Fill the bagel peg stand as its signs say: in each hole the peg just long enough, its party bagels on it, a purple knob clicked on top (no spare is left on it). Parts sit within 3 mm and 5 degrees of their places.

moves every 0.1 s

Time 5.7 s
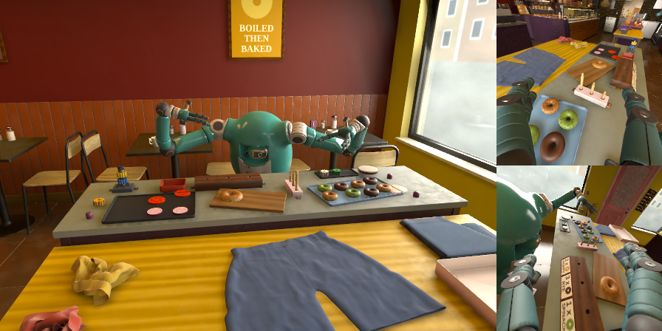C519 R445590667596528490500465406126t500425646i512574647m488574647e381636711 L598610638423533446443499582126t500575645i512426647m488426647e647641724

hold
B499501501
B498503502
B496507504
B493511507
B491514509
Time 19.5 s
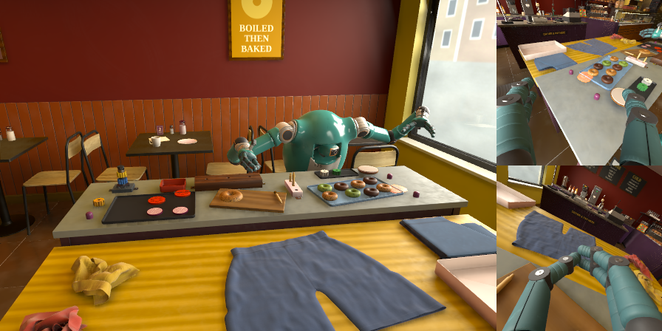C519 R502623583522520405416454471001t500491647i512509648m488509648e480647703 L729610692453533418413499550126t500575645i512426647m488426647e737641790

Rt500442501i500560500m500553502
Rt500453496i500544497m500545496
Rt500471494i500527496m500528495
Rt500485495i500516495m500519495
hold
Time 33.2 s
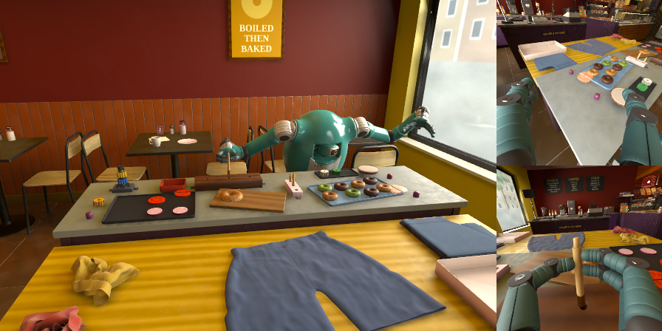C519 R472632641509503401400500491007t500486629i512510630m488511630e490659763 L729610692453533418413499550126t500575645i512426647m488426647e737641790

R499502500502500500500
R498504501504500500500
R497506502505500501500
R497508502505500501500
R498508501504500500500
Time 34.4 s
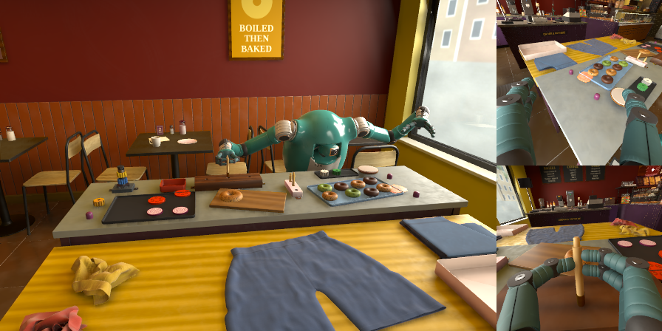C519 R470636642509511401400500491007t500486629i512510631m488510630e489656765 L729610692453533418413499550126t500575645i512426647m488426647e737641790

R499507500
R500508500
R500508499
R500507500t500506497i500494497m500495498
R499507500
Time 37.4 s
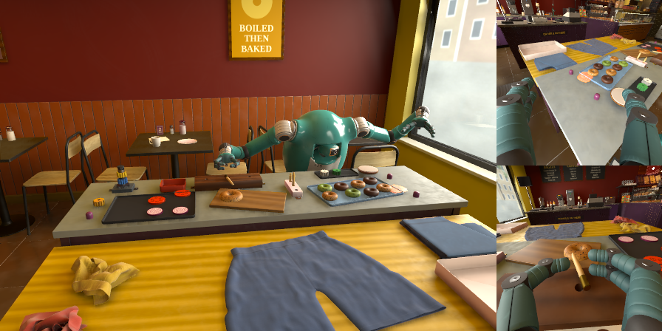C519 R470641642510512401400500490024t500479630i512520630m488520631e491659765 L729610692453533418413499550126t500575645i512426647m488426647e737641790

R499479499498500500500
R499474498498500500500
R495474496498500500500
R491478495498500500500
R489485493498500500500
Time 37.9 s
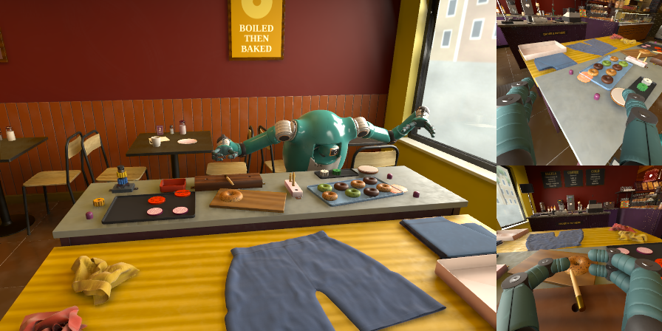C519 R467628640510508401400500490024t500479630i512520630m488520631e486654762 L729610692453533418413499550126t500575645i512426647m488426647e737641790

R489492493
R493497496
hold
hold
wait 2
R500493500t500499499i500501500
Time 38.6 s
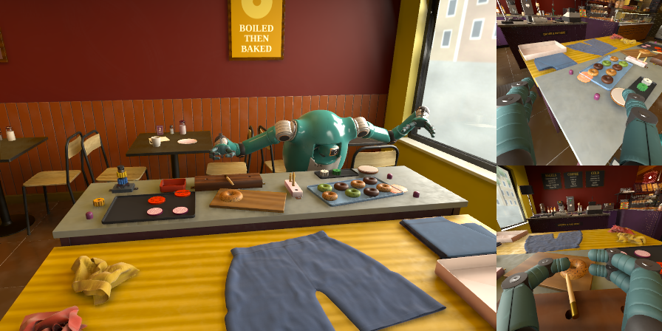C519 R465627639510507401400500490024t500479630i512520630m488520631e485653759 L729610692453533418413499550126t500575645i512426647m488426647e737641790

R500486499
R501490498505499501500t500499500
R502498497511498501500
R503504497515497501500
R504509496517497502500
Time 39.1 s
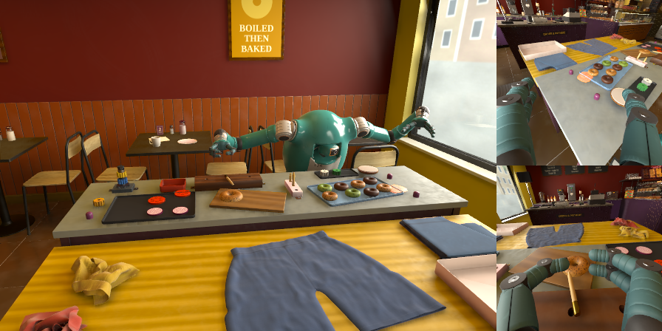C519 R466624638512521403401500488025t500478630i512521630m488520631e479642759 L729610692453533418413499550126t500575645i512426647m488426647e737641790

R504511495518497503500
R504511495518497503500
R503511495519497503500
R504511495519496503500
R504511495518496504500
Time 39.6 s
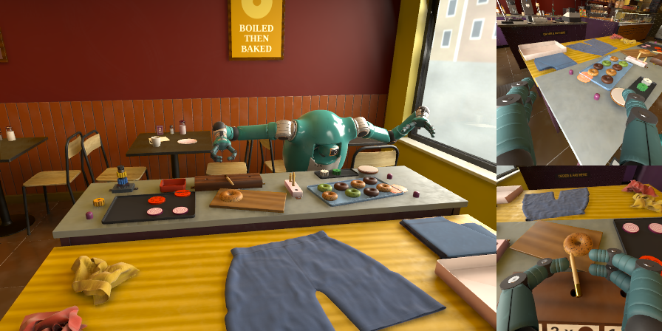C519 R468631636516553417402500482025t500478630i512521630m488520631e473624753 L729610692453533418413499550126t500575645i512426647m488426647e737641790

R503512495518497504500
R503512495518497504500
R504512495518497504500
R504512495518497505500
R504512495518496505500
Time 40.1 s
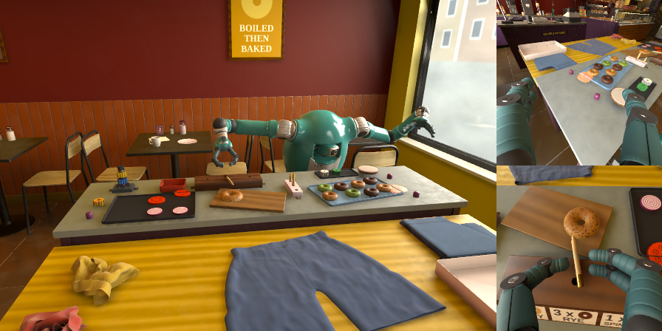C519 R469638634515578440403500476025t500478630i512521630m488520631e470609740 L729610692453533418413499550126t500575645i512426647m488426647e737641790

R504512494518496505500e501475469
R504512494518497505500
R505512494517497506500
R505511495517497506500
R504511495518497506500
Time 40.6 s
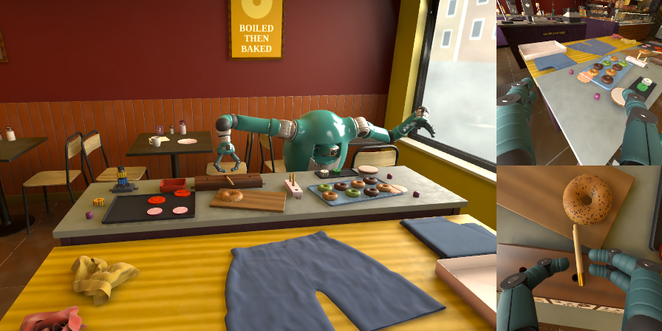C519 R472644631510595470405500470025t500478630i512521630m488520631e472599722 L729610692453533418413499550126t500575645i512426647m488426647e737641790

R504511494517496506500
R504509495516497506500
R503507496514497506500
R502505496510498504500
R501503497507499503500
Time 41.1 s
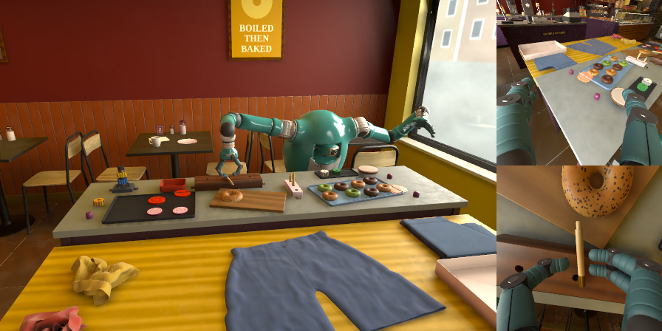C519 R473649629501600497407500464025t500478630i512521630m488520631e477593705 L729610692453533418413499550126t500575645i512426647m488426647e737641790

hold
hold
hold
hold
hold
R498503502
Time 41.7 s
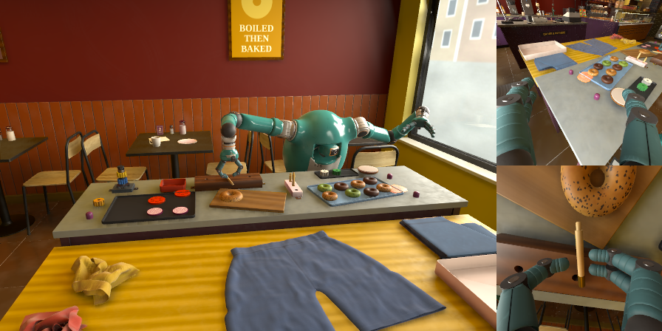C519 R473649629500600500407500464025t500478630i512521630m488520631e478593703 L729610692453533418413499550126t500575645i512426647m488426647e737641790

R496507504
R496509505
R497509503
R498508501
R500507500
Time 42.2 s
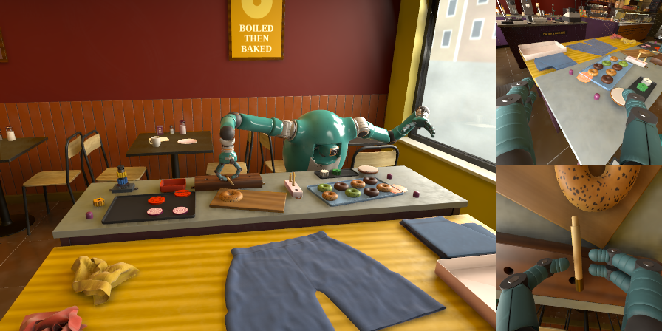C519 R472653631500600500407500464025t500478630i512521630m488520631e477594705 L729610692453533418413499550126t500575645i512426647m488426647e737641790

hold
R500501500
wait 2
R500500500
R500501500
R500502500
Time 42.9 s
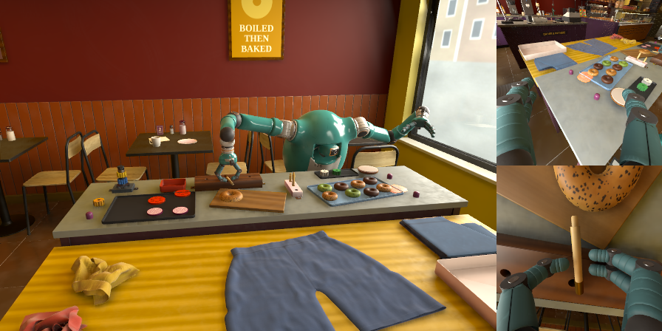C519 R472654631500600500407500464025t500478630i512521630m488520631e477594705 L729610692453533418413499550126t500575645i512426647m488426647e737641790

R500503500
R500503500
R500502500
R501502500
R500500500
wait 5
Rt500505500i500495500m500495500
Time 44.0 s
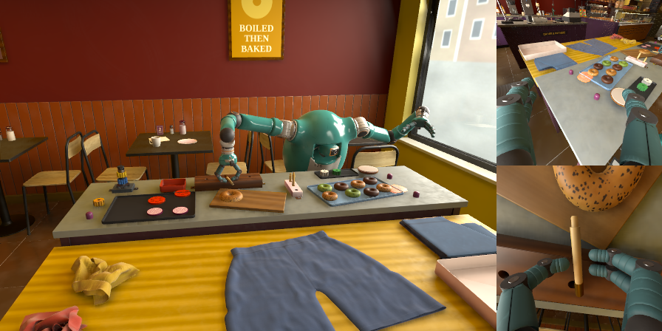C519 R472655631500600500407500464025t500478630i512520630m488520630e477594705 L729610692453533418413499550126t500575645i512426647m488426647e737641790

R500501500
Rt500505500i500495500m500495500
R500502500t500503500i500495500m500495500
Rt500502500i500495500m500495500
R500501500t500503500i500495500
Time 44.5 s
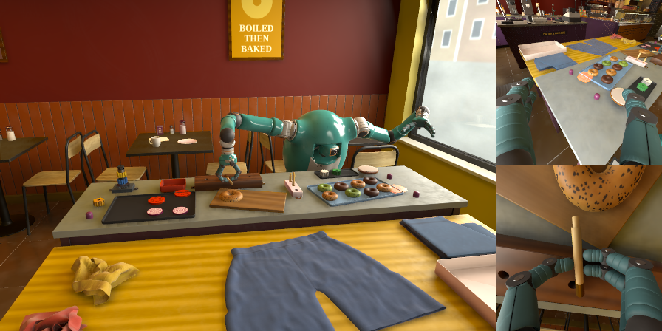C519 R472655631500600500407500464012t500484629i512513631m488513630e477594705 L729610692453533418413499550126t500575645i512426647m488426647e737641790

Rt500503500i500495500m500496500
Rt500499500i500495500m500496500
R500502500t500500499i500499499m500499500
Rt500502498i500499498m500499499
Rt500504498i500499498
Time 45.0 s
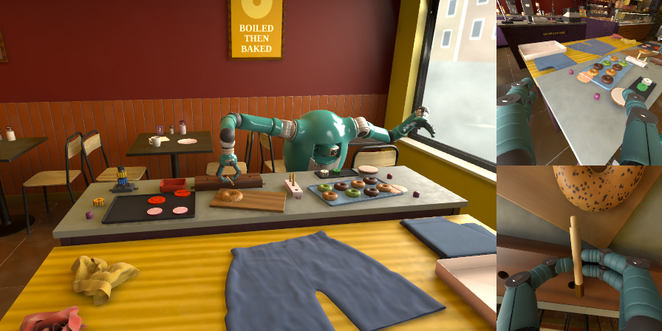C519 R472655631500600500407500464009t500485629i512510630m488511630e477594705 L729610692453533418413499550126t500575645i512426647m488426647e737641790

R500501500t500504499i500497499m500498500
Rm500498500
hold
Rt500504499
R500499500t500505498i500496498m500496499
R500496500
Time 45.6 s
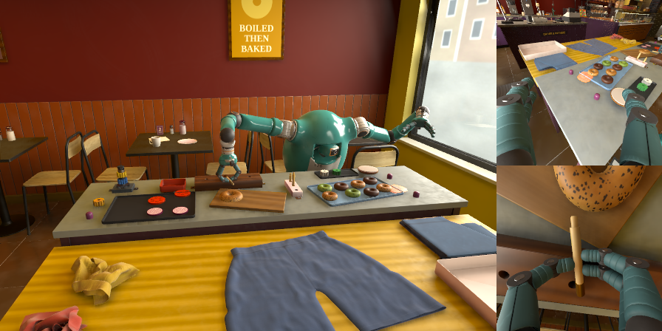C519 R472655631500600500407500464007t500486629i512510630m488511630e477594705 L729610692453533418413499550126t500575645i512426647m488426647e737641790

R500494500i500495498
R500492500
R500492500m500496498
R500492500
R500493500
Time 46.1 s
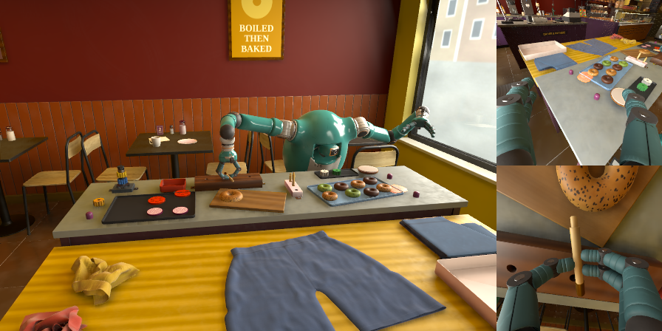C519 R472651631500600500407500464007t500486629i512510631m488510630e477594705 L729610692453533418413499550126t500575645i512426647m488426647e737641790

R500493500
R500495500
hold
R500499499
hold
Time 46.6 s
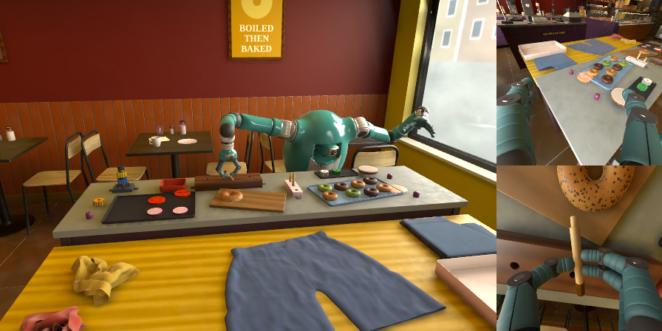C519 R472649631500600500407500464007t500486629i512510631m488510630e477594705 L729610692453533418413499550126t500575645i512426647m488426647e737641790

R500500500
R500496500
R500488500
R500481500
R500478501499500500500
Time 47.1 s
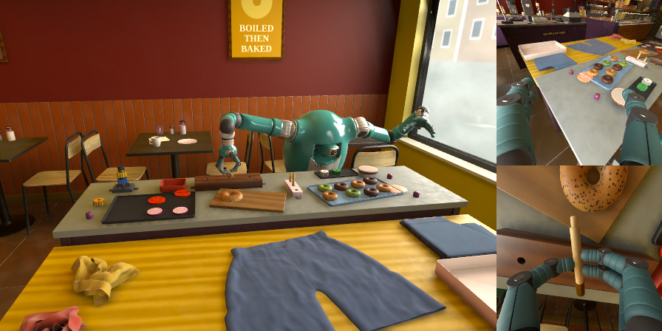C519 R472645631500600500407500464007t500486629i512510631m488510630e477593705 L729610692453533418413499550126t500575645i512426647m488426647e737641790

R500481502495500498500
R499489504490500496500
R499495505486501494500
R499497505484501493500
R499498505483501493500
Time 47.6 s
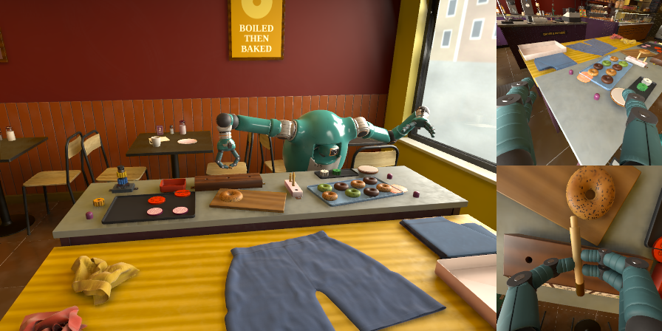C519 R471639632509597477406500465007t500486629i512510631m488510630e473598716 L729610692453533418413499550126t500575645i512426647m488426647e737641790

R499499505482501494500
R499499505482502493500
R499499505482502493500
R499500505483501493500
R499500505483501494500e500532530
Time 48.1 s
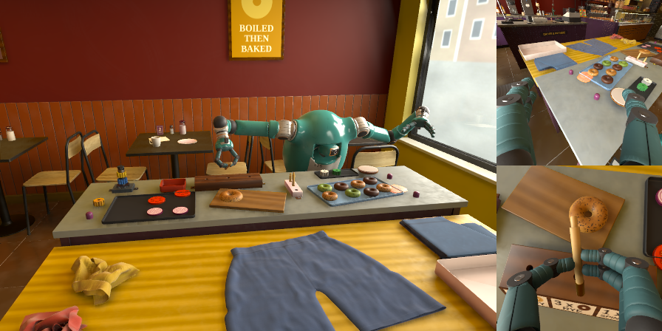C519 R471638634518582447405500468007t500486629i512510631m488510630e470610734 L729610692453533418413499550126t500575645i512426647m488426647e737641790

R499499505482501494500
R499499505482501494500
R500499505482501494500
R500500505482501494500
R499500505482501494500
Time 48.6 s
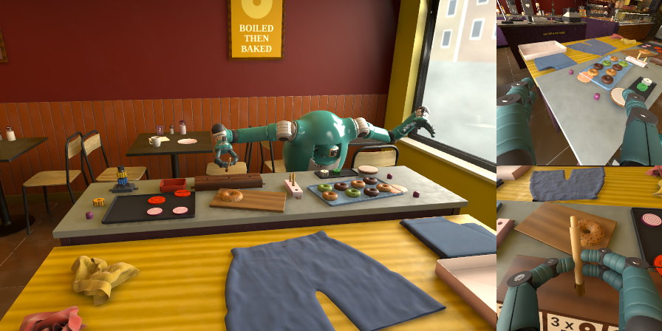C519 R471638636524560424405499470007t500486629i512510631m488510630e472629748 L729609692453533418413499550126t500575645i512426647m488426647e737642790

R499500505482501494500
R499501504483501494500
R499501504482501494500i500496498m500495497
R499501504482501494500
R499502504482501495500
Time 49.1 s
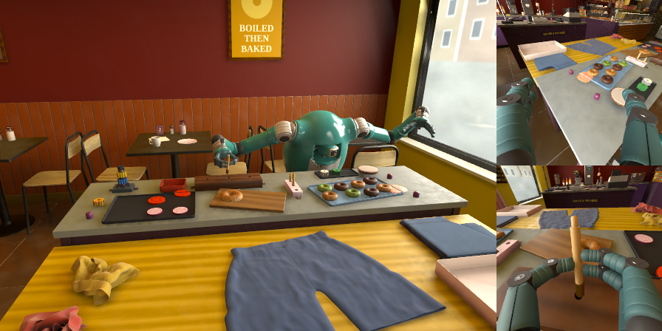C519 R471637638527526407404500472007t500486629i512510631m488510630e481651754 L729610692453533418413499550126t500575645i512426647m488426647e737642790

R500502504483501495500
R500503504484501495500
R499503503487501496500
R499503502491500497500
R500502501494500499500
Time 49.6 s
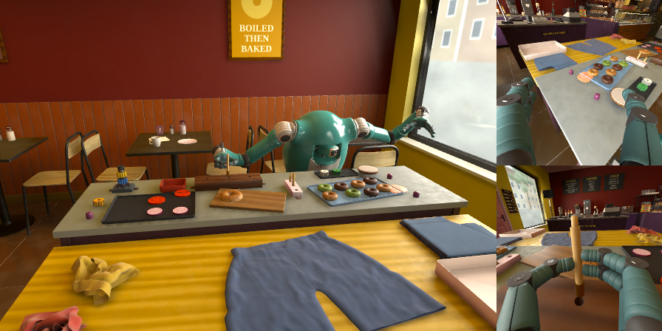C519 R471638639527501404404500473007t500486629i512510631m488510630e492669752 L729610692453533418413499550126t500575645i512426647m488426647e737642790

hold
R500500500
hold
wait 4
R500503502500500499500
R500507503500500498500
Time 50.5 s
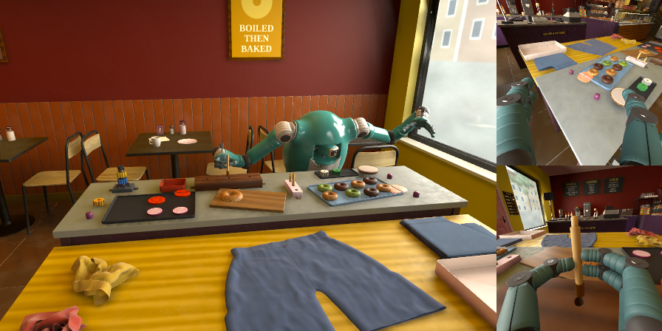C519 R471639640527500404404500473007t500486629i512510631m488510630e493670751 L729610692453533418413499550126t500575645i512426647m488426647e737642790

R500508503
R500507502500500499500
hold
hold
hold
R500501500t500507497i500494497m500494497
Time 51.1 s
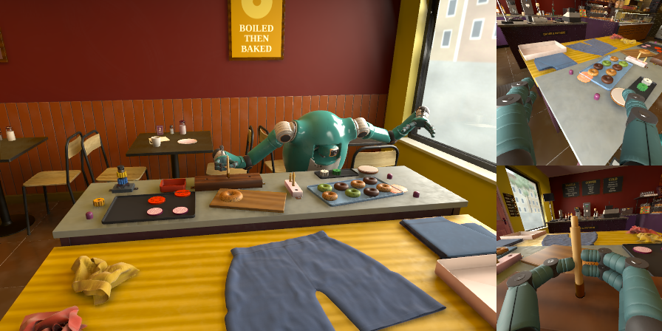C519 R471642641527499404404502473007t500486629i512510631m488510630e495672752 L729610692453533418413499550126t500575645i512426647m488426647e737642790

R500503500
R500505500i500493497m500493497
R500505500
R499506500
R500500500
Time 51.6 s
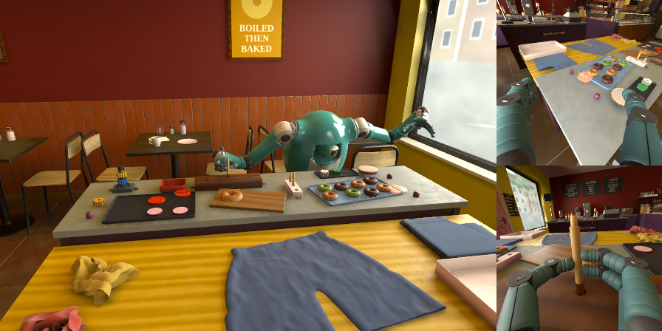C519 R471643641527499404404501473006t500486630i512509631m488510630e496673752 L729610692453533418413499550126t500575645i512426647m488426647e737642790

hold
hold
R500499500
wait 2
Rt500509495i500493496m500493496
R500501500t500511494i500491495m500491495
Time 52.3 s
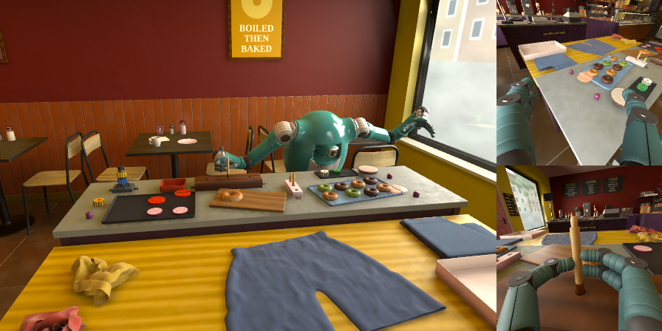C519 R471643641527499404404502473006t500486630i512509631m488510630e496673752 L729610692453533418413499550126t500575645i512426647m488426647e737642790

R500503500t500511493m500491494
R499505500t500512493m500490494
R499507500i500490494
R499509500
R500510500
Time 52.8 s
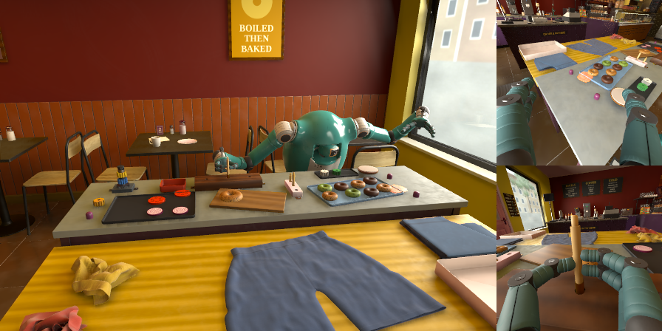C519 R471644641527499404404501473005t500487629i512509631m488509630e496673751 L729610692453533418413499550126t500575645i512426647m488426647e737642790

R500511500
R499512499
R499513499
R499512500
R499512500
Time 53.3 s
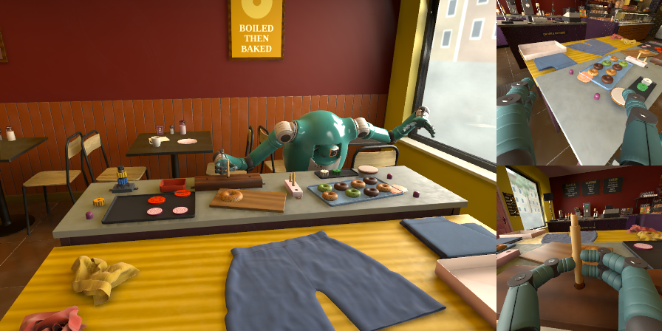C519 R471647641527499404404501473005t500487630i512509631m488509630e497674751 L729610692453533418413499550126t500575645i512426647m488426647e737642790

R499512499
hold
hold
hold
R499509500t500513492i500489494m500489494
R499511500t500514491i500488493
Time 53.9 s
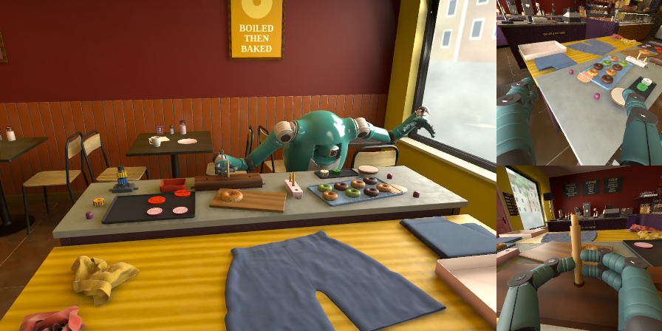C519 R471648641527499404404501473005t500487630i512509631m488509630e498675751 L729610692453533418413499550126t500575645i512426647m488426647e737642790

R500513500m500489493
R500513499
hold
R499511499m500489494
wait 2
R499508499t500508496i500494497m500494497
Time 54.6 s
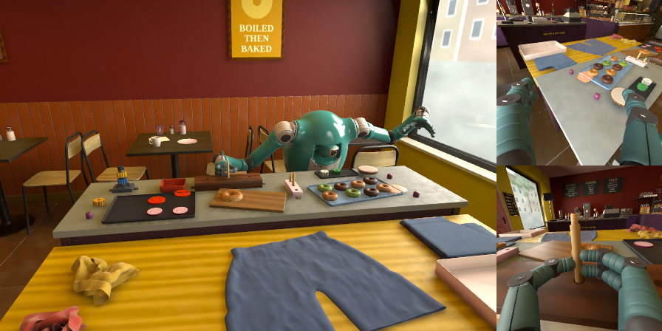C519 R471649641527498404404501473005t500487629i512509630m488509630e499676751 L730610692453533418413499550126t500575645i512426647m488426647e737642790

R499505499t500499500i500499500m500499500
R500502499t500498500i500501500m500501500
R500499499t500498500i500503500m500503500
R500493501501500500500t500497500i500504500m500504500
R499486504503500501500t500492501i500510500m500509500
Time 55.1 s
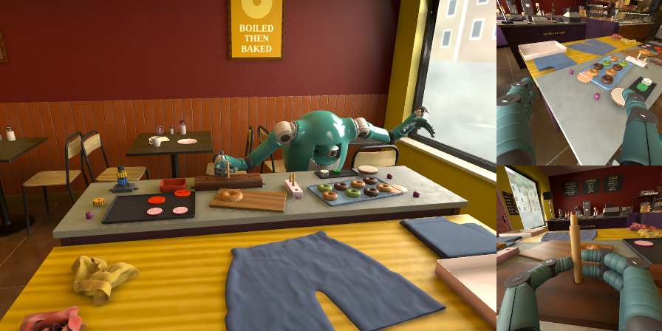C519 R471648641527500404404502473011t500483630i512511631m488512630e498674752 L729610692453533418413499550126t500575645i512426647m488426647e737642790

R498476508506500502500t500488500i500514500m500513501
R497468512509500502500t500492499m500511500
R497465514510499503500m500507500
R498466513510499503500t500499500
R499473510508500502500t500501500
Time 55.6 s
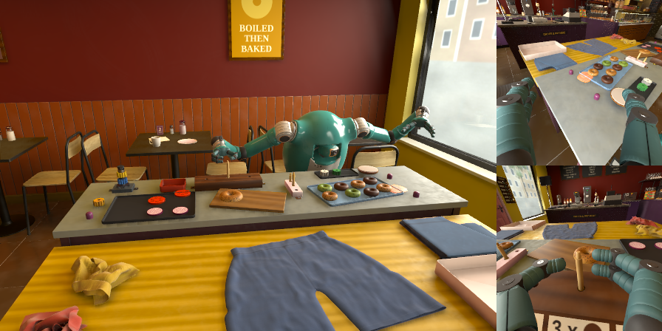C519 R469632647527516405404502473034t500473629i512525631m488525630e486657759 L729609692453533418413499550126t500575645i512426647m488426647e737642790

R499481507505500501500t500501500
R499490504
hold
R499500500500500500500
hold
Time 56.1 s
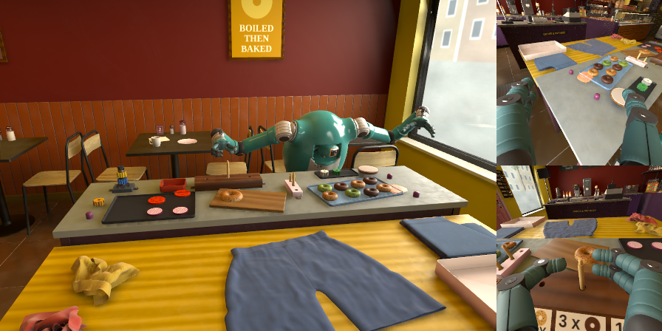C519 R469627649527521406404502473034t500474629i512525631m488525630e484651761 L729610692453533418413499550126t500575645i512426647m488426647e737642790

B499500500
B492502500
B480506500
B466510499
R501498504 B454513499
